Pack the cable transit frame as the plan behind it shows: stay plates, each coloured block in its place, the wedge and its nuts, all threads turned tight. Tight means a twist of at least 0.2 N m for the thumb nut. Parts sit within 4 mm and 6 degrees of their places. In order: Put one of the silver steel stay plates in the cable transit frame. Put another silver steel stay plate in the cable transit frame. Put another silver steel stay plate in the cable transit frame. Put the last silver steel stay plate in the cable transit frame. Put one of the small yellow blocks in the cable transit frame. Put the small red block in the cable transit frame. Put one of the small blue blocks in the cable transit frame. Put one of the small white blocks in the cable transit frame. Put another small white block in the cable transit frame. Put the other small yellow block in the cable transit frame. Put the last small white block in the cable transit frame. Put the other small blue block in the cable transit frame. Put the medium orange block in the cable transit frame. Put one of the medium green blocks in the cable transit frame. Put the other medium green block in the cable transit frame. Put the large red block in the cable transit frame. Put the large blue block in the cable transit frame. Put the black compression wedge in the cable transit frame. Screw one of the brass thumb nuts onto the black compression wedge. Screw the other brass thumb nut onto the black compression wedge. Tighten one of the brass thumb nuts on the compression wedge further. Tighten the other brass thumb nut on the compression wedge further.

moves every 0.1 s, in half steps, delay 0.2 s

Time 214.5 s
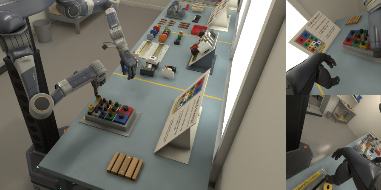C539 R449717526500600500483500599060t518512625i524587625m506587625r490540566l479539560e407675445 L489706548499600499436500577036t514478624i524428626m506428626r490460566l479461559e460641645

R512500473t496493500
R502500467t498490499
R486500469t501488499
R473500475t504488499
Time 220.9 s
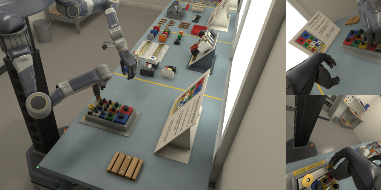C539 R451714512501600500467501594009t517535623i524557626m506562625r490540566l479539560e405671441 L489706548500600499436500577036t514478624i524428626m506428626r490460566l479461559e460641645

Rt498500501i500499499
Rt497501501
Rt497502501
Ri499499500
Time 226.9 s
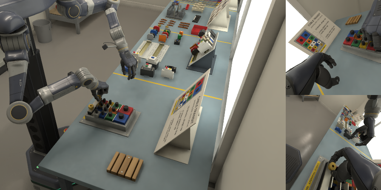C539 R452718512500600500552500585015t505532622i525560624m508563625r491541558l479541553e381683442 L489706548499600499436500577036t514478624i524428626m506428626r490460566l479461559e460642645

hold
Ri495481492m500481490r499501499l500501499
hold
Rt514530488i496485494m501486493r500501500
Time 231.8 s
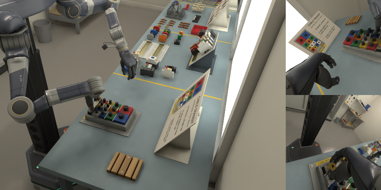C539 R445718494500600499467500594022t515526624i524563625m506563626r490540566l479539559e391671434 L489706548499600499436500577036t514478624i524428626m506428626r490460566l479461559e460641645

Rt503528491i498488496m499486494r500500497l500500497
R498500499500518500500t503529489i498486495m499485493e484502496
R497500501500552500500t503529489i498486495m499484493r500500497l501500497
R497500501501578498500t504531488i497485494m499483492r500500497
R500500500501592498500t508534485i497484494m499481491l501501498e405532514
R502498501500588500500t512538482i497483493m499478489r500500497l500501498
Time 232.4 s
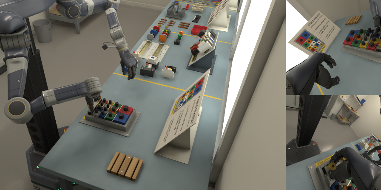C539 R444718494500600499492501600018t510529624i524560625m506563625r490540562l479539556e380675434 L489706548499600499436500577036t514478624i524428626m506428626r490460566l479461559e460642645

R503498499500574500500t515539481m499477488l500500498
R502498501501550498500t513539482r500501497l500500498
R499498502501524498500t513538482i495482492m502480490l500501498
hold
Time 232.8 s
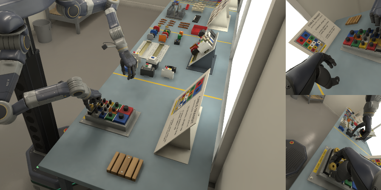C539 R445718493500600500549500587014t510531623i525560625m501560624r490540559l479540553e365680439 L489706548499600499436500577036t514478624i524428626m506428626r490460566l479461559e460641645

Ri495480491m505484491r500501498l500501499
hold
hold
Rt506521493i497490496m504491496
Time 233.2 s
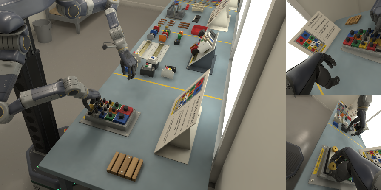C539 R445718493500600500554500584014t511530623i525561625m500558624r490541556l478541551e364681439 L489706548499600499436500577036t514478624i524428626m506428626r490460566l479461559e460641645

Rt499500500i499500500m499500500r500500501
Rt499498500i499502500m499501500
Rt500498500i499503500m498502500
Rt500497500i499504500m499503500
Rt502495500i499506500m500507500r500500502l500499501
Rt504496500m502506500r500498503
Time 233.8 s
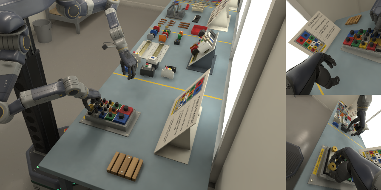C539 R445718494500600500554500584021t510527624i525564625m499561624r490541557l478541551e364681439 L489706548499600499436500577036t514478624i524428626m506428626r490460566l479461559e460641645

Rt504499500m504505500r500499506l500498505
R498500499500488500500m505503500l500500504
R498500499500470500500m503502501r500500503l500499503
R496500501499446502500m502502501r500500502l500500502
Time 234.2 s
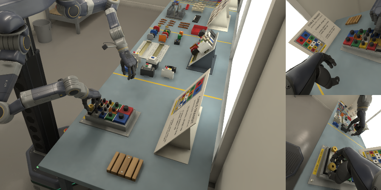C539 R445718494500600500553500585030t514523624i524569625m502567624r491540562l478539555e365680439 L489706548499600499436500577036t514478624i524428626m506428626r490460566l479461559e460641645

R497500501499422502500m502503501r500500502
R499500502500408500500m502503501l501500502
R499498502501406498500m502501500r500500502l501500502
R499498502501426498500m501500500e581468493
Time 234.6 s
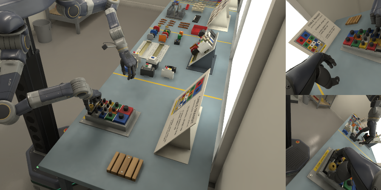C539 R445718493499600500509500600031t514524624i524569625m505570625r491540565l478539557e381674434 L489706548499600499436500577036t514478624i524428626m506428626r490460566l479461559e460641645

R497498501500464500500m500499500l500500501
hold
hold
hold
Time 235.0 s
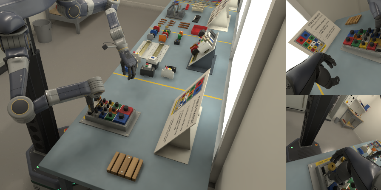C539 R445718494500600500466500594031t514524624i524569625m507570625r491540566l479539559e391670433 L489707548499600499436500577036t514478624i524428626m506428626r490460566l479461559e460642645

hold
hold
R500502500
hold
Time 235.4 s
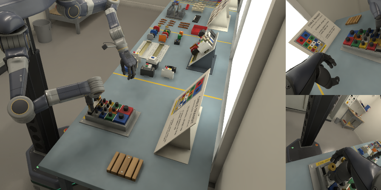C539 R445718494500600500466500594030t514524624i524569625m506569625r491540566l479539559e391670433 L489706548499600499436500577036t514478624i524428626m506428626r490460566l479461559e460642645

hold
hold
Rt501504500i500496500m500495500
hold
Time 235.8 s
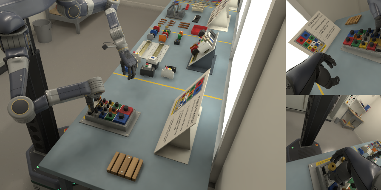C539 R445718494500600500467500594030t514524624i524569625m506569625r491540566l479539559e391670433 L489706548499600499436500577036t514478624i524428626m506428626r490460566l479461559e460642645

Rm500495500
Rt500498500i500496500m500495500
Ri500496500m500495500
Ri500496500m500500499
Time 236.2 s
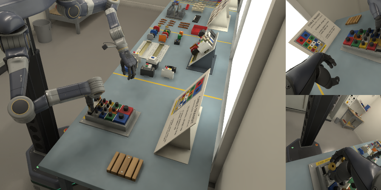C539 R445718494500600500467500594023t515525624i524564625m506563626r491540566l479539559e391670433 L489706548499600499436500577036t514478624i524428626m506428626r490460566l479461559e460642645

Ri500496500m500501499
Ri499500500m500499499
Rt502514497i499494498m500491497r499500498l500500499
Rt503528491i498487495m499485494r500500497l500500497
Rt504534487i497483493m499482492r500500497l501500497
Rr500500497
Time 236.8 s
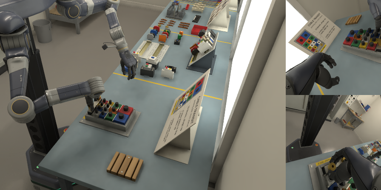C539 R445718494500600500467500594019t515527623i524561625m506561625r490540565l478539558e391670433 L489706548499600499436500577036t514478624i524428626m506428626r490460566l479461559e460642645

R496498499500516500500t504533487i497483494m499482492r500500497l501501498
R496498499500544500500t504534486i497482493r500500497l500500498
R496500499500566500500t505536484i497481492m498480490r500500497l500500498
R498500499501578498500t507538483m497478489r500500497l500500498e418526508
